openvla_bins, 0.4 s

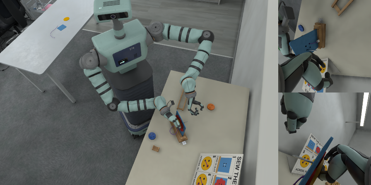R 239 213 1032, 54 83 14, 10 10 -99, 9, tips 14 24 91, 14 55 92, 5 37 62. L 367 119 1031, 79 61 -5, 56 -76 -33, 10, tips 15 -24 91, 15 -55 92, 5 -37 62. Base. Camera 1149, -12 -53 -84

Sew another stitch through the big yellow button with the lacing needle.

128 128 128 128 128 128 31 128 128 128 128 128 128 128 128 128 129 129 136 145 182 137 29 128 128 128 128 128 128 128 128 128 128 128 128
